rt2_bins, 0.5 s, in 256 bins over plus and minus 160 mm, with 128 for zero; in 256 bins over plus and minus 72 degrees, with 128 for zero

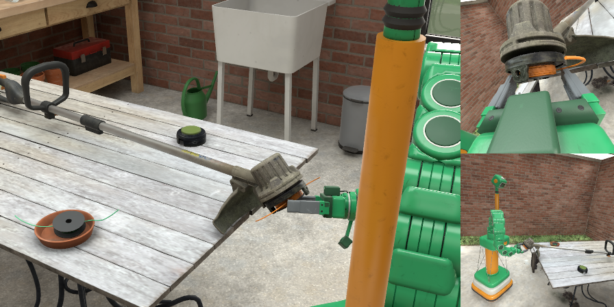R 513 49 855, 30 95 1, 87 -27 -42, 94. Camera -593 475 1574, 87 -22 -44, -24 -97 0

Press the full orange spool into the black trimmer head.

0 119 117 118 128 128 128 0
